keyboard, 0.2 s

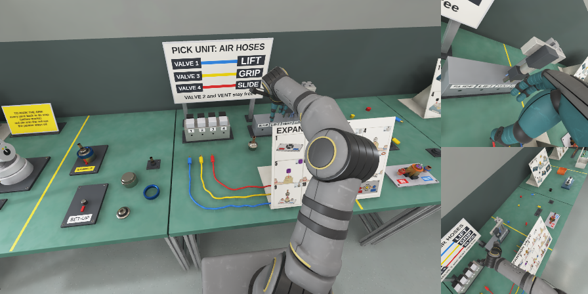R 223 461 613, 0 100 0, 68 0 74, 56, tips 13 5 104, 18 74 105, 3 73 105. Base. Camera 655, 0 72 69, 100 0 0

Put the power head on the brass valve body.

B 1 34 0.0
